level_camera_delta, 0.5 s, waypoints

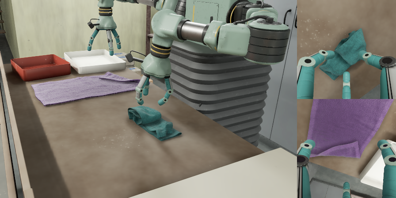R -185 282 1316, 0 100 0, -38 0 93, 142, tips 0 -83 146, 71 41 147, -71 41 146. L 11 342 871, -18 98 11, -30 -16 94, 60, tips 0 38 147, 33 -19 147, -33 -19 147. Base. Camera 440, 1 37 93, 100 -2 0

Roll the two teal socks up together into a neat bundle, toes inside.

R499500501500500500500t500500501i500500500m500500500 L459506558436519470501t500500500i501500500m500500500 B500500500
